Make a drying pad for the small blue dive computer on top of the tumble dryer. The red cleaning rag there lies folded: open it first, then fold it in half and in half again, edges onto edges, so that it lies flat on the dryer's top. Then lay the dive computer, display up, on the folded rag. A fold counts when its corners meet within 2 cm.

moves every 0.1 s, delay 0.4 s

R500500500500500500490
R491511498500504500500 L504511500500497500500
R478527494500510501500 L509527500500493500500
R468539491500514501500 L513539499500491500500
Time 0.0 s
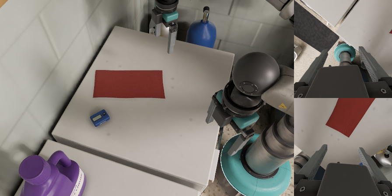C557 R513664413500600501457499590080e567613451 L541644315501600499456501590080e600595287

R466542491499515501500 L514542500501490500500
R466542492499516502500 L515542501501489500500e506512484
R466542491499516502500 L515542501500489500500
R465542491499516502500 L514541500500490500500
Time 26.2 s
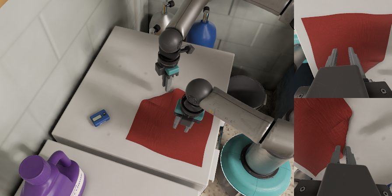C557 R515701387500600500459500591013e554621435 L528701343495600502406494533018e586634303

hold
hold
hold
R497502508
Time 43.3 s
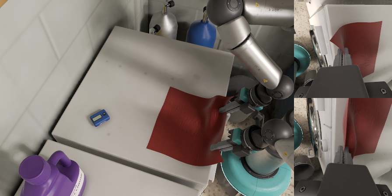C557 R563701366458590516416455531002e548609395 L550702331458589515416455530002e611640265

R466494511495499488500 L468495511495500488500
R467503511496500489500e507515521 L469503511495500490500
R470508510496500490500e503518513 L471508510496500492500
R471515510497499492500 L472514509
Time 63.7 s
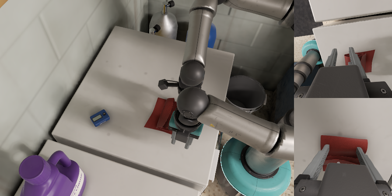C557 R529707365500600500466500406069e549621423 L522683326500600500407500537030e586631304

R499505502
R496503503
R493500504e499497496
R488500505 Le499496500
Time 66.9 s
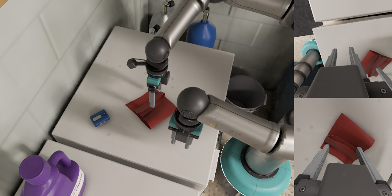C557 R505698381500600500466500406069e550620427 L522683327500600500407500537030e586630304

R500499496500509500500 L489507523510509512500
R500499496500509500500 L489507522510508512500
R500500496500510500500 L489507522509508512500
R500500496500510500500 L489507523509509512500
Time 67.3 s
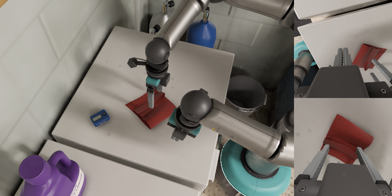C557 R505698380500600500453500412069e550619426 L518686335487598514414482547000e587635300

R500499496500510500500 L489507523509509513500e506515494
R500499496500509500500 L490507522509508513500
R500499496500509500500 L490507522508507513500
R500500496500510499500 L490509523508507514500
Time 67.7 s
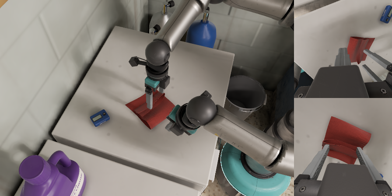C557 R505698378500600500443500418069e550619425 L514689344475593528423463553000e589641297

R501501495500510499500 L491514526507507514500
R503503493500508500500 L493521529506506512500
R505506492500505500500 L498530531504504508500
R506509493 L503535527502501504500
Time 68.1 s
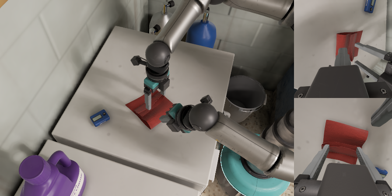C557 R505697376500600500432500427069e549619424 L510692353463582543439443555000e591647296

R505509494 L504531517
R504508496 L502522507
L500511501
hold
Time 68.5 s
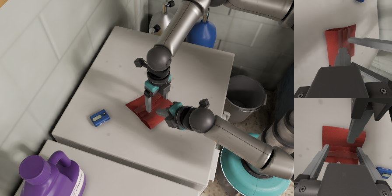C557 R507699373500600500425500434069e549620421 L508704367455572552453431555000e594660302

R500500500
hold
hold
hold
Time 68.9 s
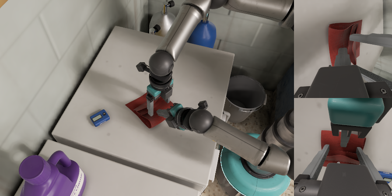C557 R508702372500600500425500434069e548621421 L509710369454572552453430554000e595662304

R500508499500500500490
R500515499
R500517499e499504496
R500515500
R499512501 L501503500
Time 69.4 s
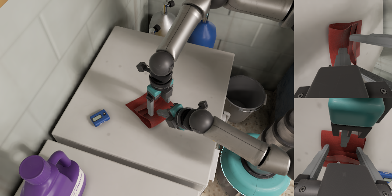C557 R508703372500600500425500434064e548621421 L509710369454572552453430554000e595662304

R497511503
R495506505
R494502508
R492500510
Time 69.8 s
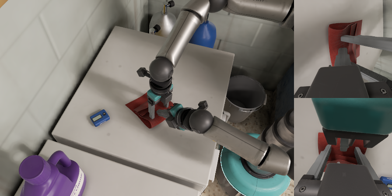C557 R508708372500600500425500434059e548623419 L509710369454572552453430554000e595662304

R492498510501501500500
R492497510
R491496511
R491496510
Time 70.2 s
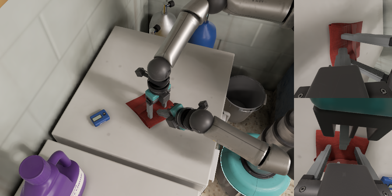C557 R506710374500600499425500434059e548624420 L509710369454571552453430554000e595662305

R490497511
R489499511
R488501512
R489503512
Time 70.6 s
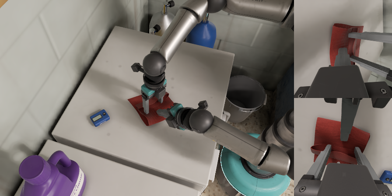C557 R502708378500600500424500434059e548624421 L509710369454571552453430554000e595662305

R489504512
R489505512
R489506512
R489506514e499502497
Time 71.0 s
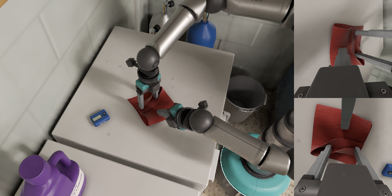C557 R498708383500600500424500434059e548625421 L509710369454571552453430554000e595662305

R489504513500500500500
R489496510
R491490509
R494481506
